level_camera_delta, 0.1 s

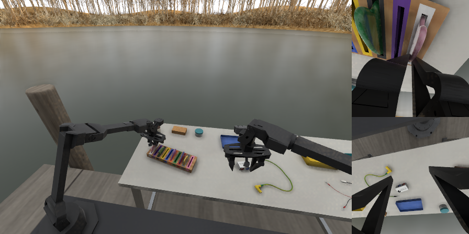R 257 486 376, 6 100 2, -99 5 9, 66. L -122 643 668, 11 96 25, -91 0 42, 5. Camera 1526, 0 55 84, 100 0 0

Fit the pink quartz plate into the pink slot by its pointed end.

R500500500 L500497499499500501496
